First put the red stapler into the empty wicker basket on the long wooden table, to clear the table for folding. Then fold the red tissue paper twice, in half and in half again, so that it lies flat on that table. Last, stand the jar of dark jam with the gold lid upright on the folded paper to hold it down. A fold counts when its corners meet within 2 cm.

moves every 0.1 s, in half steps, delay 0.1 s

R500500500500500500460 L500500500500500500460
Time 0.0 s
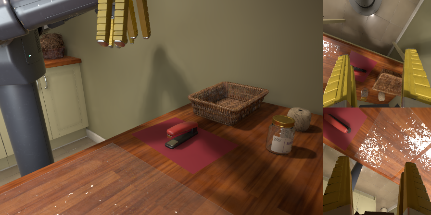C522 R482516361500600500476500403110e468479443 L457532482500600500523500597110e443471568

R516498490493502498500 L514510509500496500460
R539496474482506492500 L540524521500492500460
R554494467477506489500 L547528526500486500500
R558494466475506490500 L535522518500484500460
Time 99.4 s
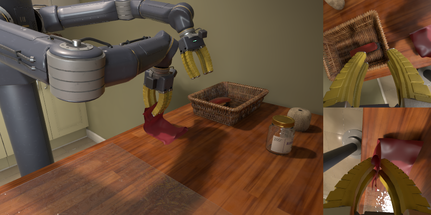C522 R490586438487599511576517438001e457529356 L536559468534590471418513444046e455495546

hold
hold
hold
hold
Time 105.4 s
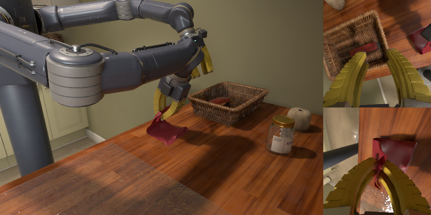C522 R498588432466591525572542445001e457532356 L536559468534590471418513444046e455495546

R522526482512498514500
R514516488
hold
hold
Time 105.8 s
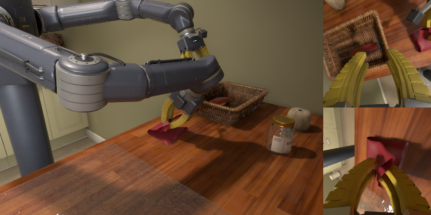C522 R503592428456584532567555450001e458536360 L536559468534590471418513444046e455495546

R500500500
hold
hold
hold
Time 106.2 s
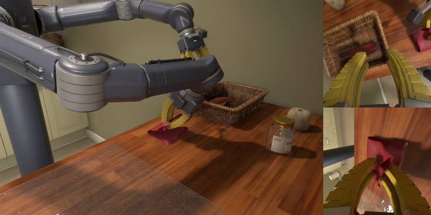C522 R503592428456584532568554450001e458536360 L536559468534590471418513444046e455495546

hold
hold
hold
hold
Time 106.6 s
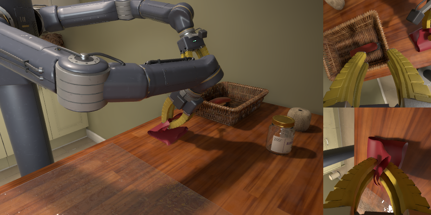C522 R503592428457584532568554450001e458536360 L536559468534590471418513444046e455495546

hold
hold
hold
hold
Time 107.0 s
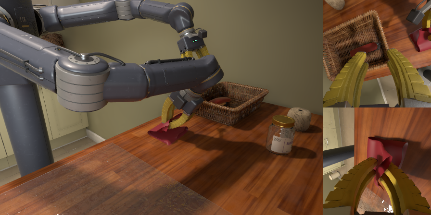C522 R503592428457584532568554450001e458536360 L536559468534590471418513444046e455495546

hold
hold
hold
hold
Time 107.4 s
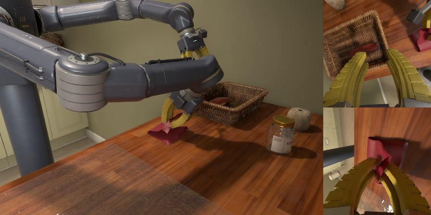C522 R503592428457584532568554450001e458536360 L536559468534590471418513444046e455495546

hold
hold
hold
hold
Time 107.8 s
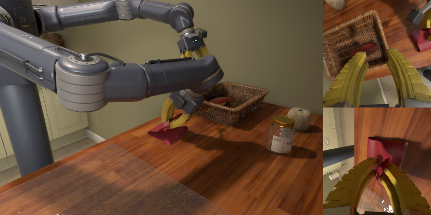C522 R503592428457584532568554450001e458536360 L536559468534590471418513444046e455495546

hold
hold
hold
hold
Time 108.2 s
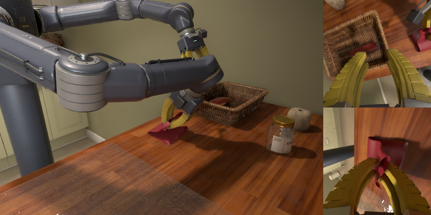C522 R503592428457584532568554450001e458536360 L536559468534590471418513444046e455495546

hold
hold
hold
hold
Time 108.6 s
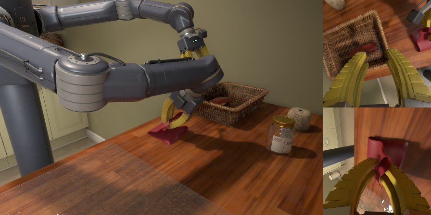C522 R503592428457584532568554450001e458536360 L536559468534590471418513444046e455495546

hold
hold
hold
hold
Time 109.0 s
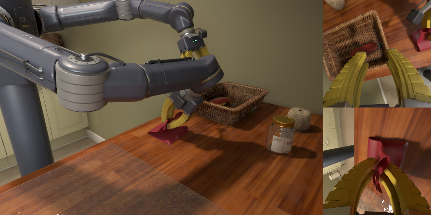C522 R503592428457584532568554450001e458536360 L536559468534590471418513444046e455495546

hold
hold
hold
hold
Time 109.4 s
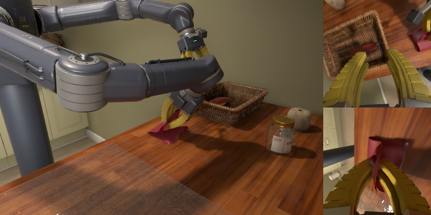C522 R503592428457584532568554450001e458536360 L536559468534590471418513444046e455495546

hold
hold
hold
hold
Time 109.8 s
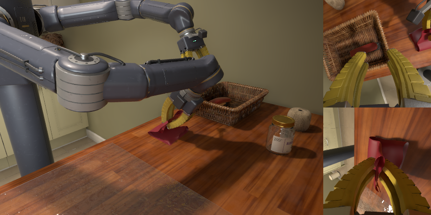C522 R503592428457584532568554450001e458536360 L536559468534590471418513444046e455495546

hold
hold
hold
hold
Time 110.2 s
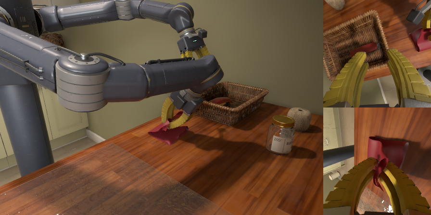C522 R503592428457584532568554450001e458536360 L536559468534590471418513444046e455495546

hold
hold
hold
hold
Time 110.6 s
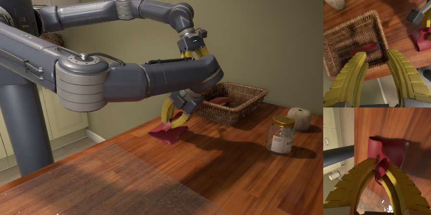C522 R503592428457584532568554450001e458536360 L536559468534590471418513444046e455495546

hold
hold
hold
hold
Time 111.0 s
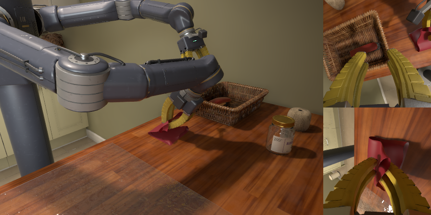C522 R503592428457584532568554450001e458536360 L536559468534590471418513444046e455495546

hold
hold
hold
hold
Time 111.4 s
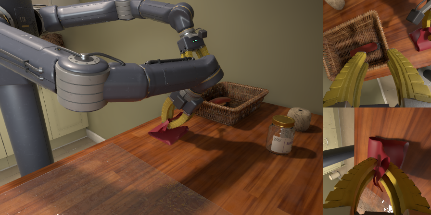C522 R503592428457584532568554450001e458536360 L536559468534590471418513444046e455495546

hold
hold
hold
hold
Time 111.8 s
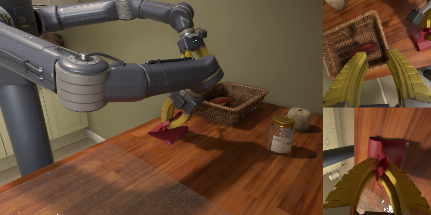C522 R503592428457584532568554450001e458536360 L536559468534590471418513444046e455495546

hold
hold
hold
hold
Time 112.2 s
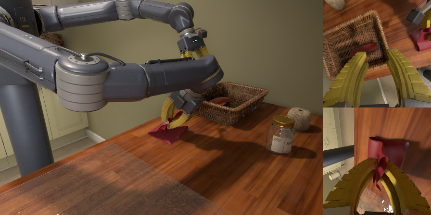C522 R503592428457584532568554450001e458536360 L536559468534590471418513444046e455495546

hold
hold
hold
hold
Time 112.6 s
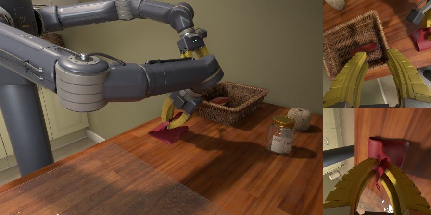C522 R503592428457584532568554450001e458536360 L536559468534590471418513444046e455495546

R503506497506498509500
R506510492512496516500
R508514492512496518500
R506516492510496514520
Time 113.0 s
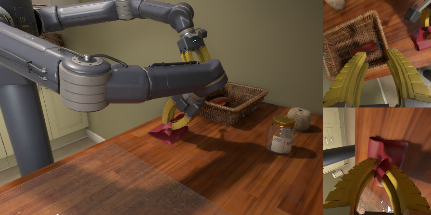C522 R504593427451580535565560454001e459537362 L536559468534590471418513444046e455495546

R501510498506498509500
R500504498
hold
hold
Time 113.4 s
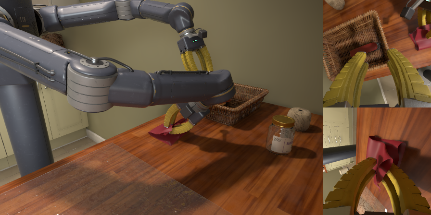C522 R505595426445574539561567458010e461538366 L536559468534590471418513444046e455495546

hold
hold
hold
hold
R514486490
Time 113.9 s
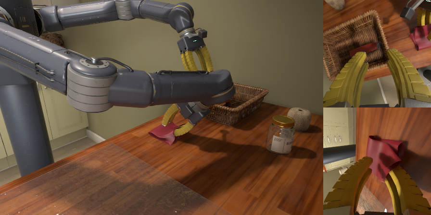C522 R505596426445574538561567458023e461538365 L536559468534590471418513444046e455495546

R528472481498498499503
R536464477494498493500
R534464478491500488511
R524468480487500479500
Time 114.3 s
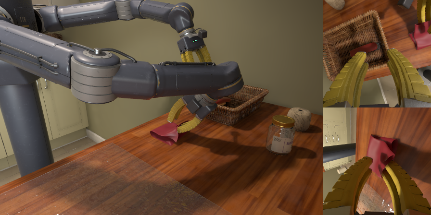C522 R511589422447577536564564457024e463534367 L536559468534590471418513444046e455495546

R512474489481500472512
R501474496478500470500
R496476499478500470507
R488476503481500472500
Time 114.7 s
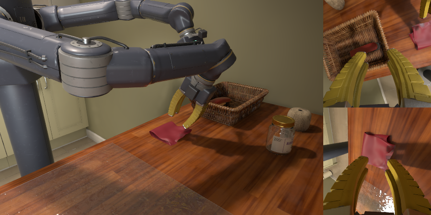C522 R513583420465591524575542449047e461529361 L536559468534590471418513444046e455495546

R485478506484500475500
R490486502490500486500
R496496501
hold
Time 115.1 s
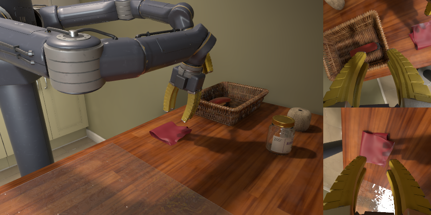C522 R510580421479597514580525445051e458525355 L536559468534590471418513444046e455495546

hold
R505504495497484497500
R510510489494466493503
R512512489494454491500
R512512489493448489500
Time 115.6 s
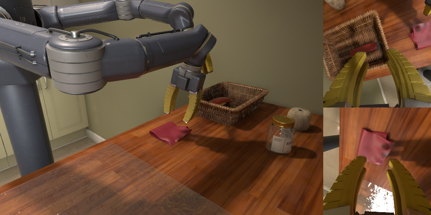C522 R511581420480597510587522455051e459525357 L536559468534590471418513444046e455495546

R510512491491446488500
R508510492491444488500e502522510
R508510492491444488500
R506514492491446488500
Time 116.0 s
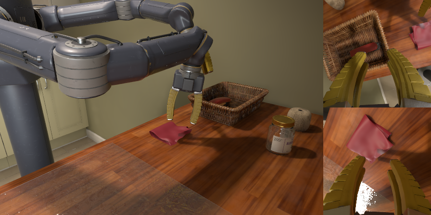C522 R514583418487599497599513494055e460529359 L536559468534590471418513444046e455495546

R507514494491446488500
R507514494491446488500
R507514494491446488500
R505516497491446490500
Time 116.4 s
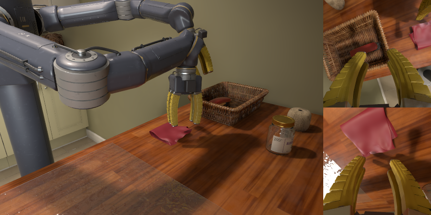C522 R515586416500599487594505534055e458534359 L536559468534590471418513444046e455495546

R503520497493452489500
R503520497496462491500e482538494
R501514498497480495500
R500506500498494499500
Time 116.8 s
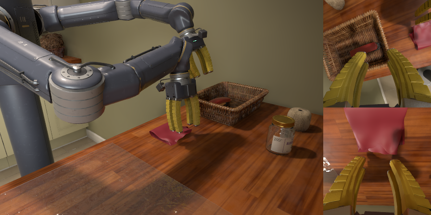C522 R516590415513598484576501565055e455542358 L536559468534590471418513444046e455495546

hold
hold
R500510500
R500520500
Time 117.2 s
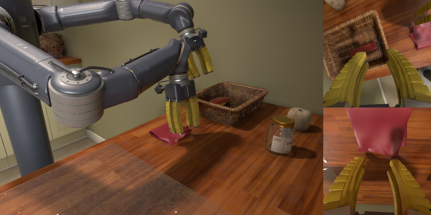C522 R516591415514598484574501567055e455543358 L536559468534590471418513444046e455495546

R499530502500496500500
R499534504500492500500
R499530504500490500500
R499522502500492500500
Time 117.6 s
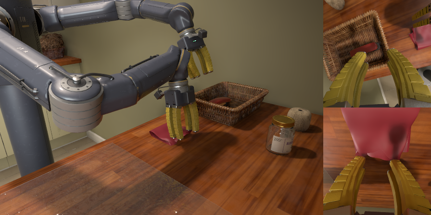C522 R516597416514598484572501569055e454547358 L536559468534590471418513444046e455495546

R499514502
R500510502502498500500
hold
R500504498500500500509
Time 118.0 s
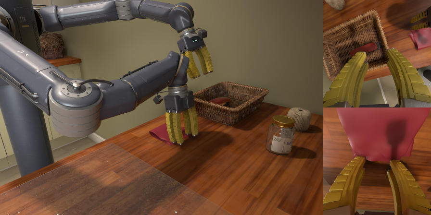C522 R516600416515598485569501572055e453549359 L536559468534590471418513444046e455495546

R500504500
R500504502500498500500
R503504503500496500500
R503502505498496500500
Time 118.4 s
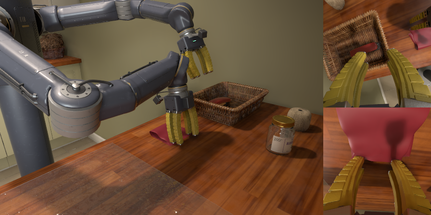C522 R516600416515598486568500573064e453549359 L536559468534590471418513444046e455495546

R501504506
R501504504500498500500
hold
hold
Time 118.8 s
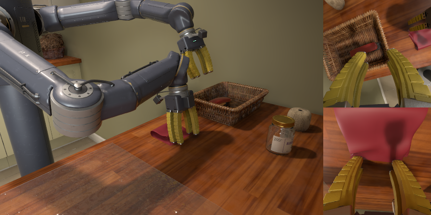C522 R517600417515598486567501574065e453550360 L536559468534590471418513444046e455495546

R500500500
hold
hold
hold
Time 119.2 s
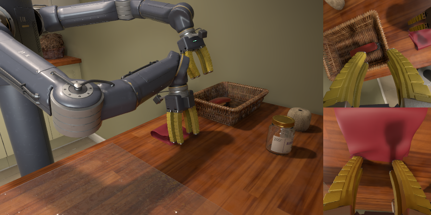C522 R517600417515598486567501575066e453550360 L536559468534590471418513444046e455495546

R500502500500500500507
R500504502500498500500
hold
R501504504500496500500
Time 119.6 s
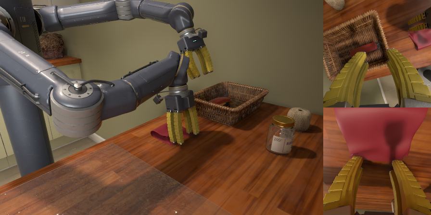C522 R517600418515598486566501575066e453550360 L536559468534590471418513444046e455495546

hold
R501504504500496500500
R501504504500496500500
R500504502498496500500
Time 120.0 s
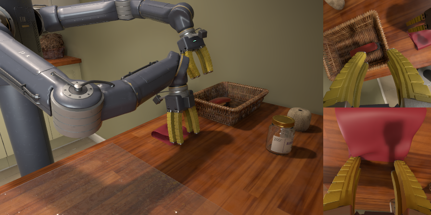C522 R517600418516598486564500577074e453550360 L536559468534590471418513444046e455495546

R500504502
hold
R500504500500500500500
hold
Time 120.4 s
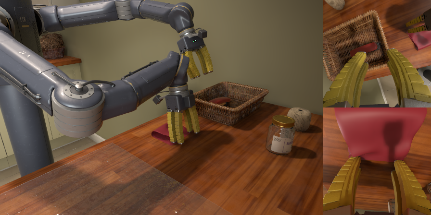C522 R517600419516598486563501578073e453550360 L536559468534590471418513444046e455495546

R500502500
R500488500
R500472500
R500462500
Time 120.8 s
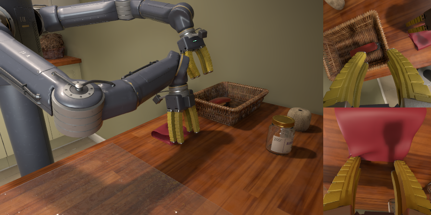C522 R517599419516598486563501578074e454550360 L536559468534590471418513444046e455495546

R500460500
R500462500
R500466500
R500478500
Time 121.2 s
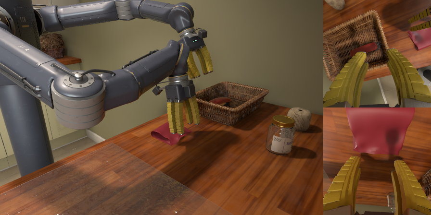C522 R517591419516598486563501578074e455544359 L536559468534590471418513444046e455495546

hold
hold
hold
R484502512503498503497
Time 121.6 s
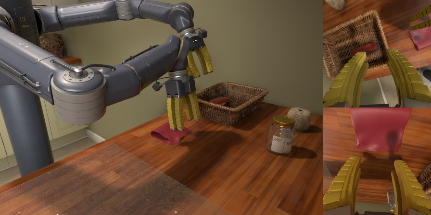C522 R517588419516598486563501578074e456542359 L536559468534590471418513444046e455495546

R467504524506496509500
R455504534512492514496
R449506537514490517500
R447514537515490519500
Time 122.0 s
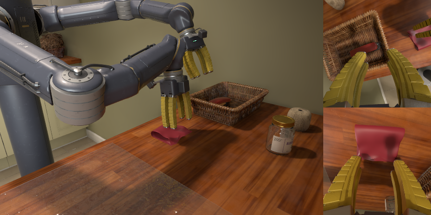C522 R509589424509599493559500580071e456542358 L536559468534590471418513444046e455495546

R451522536512492516500
R461528528506496509500e493528506
R474530519
R484528510
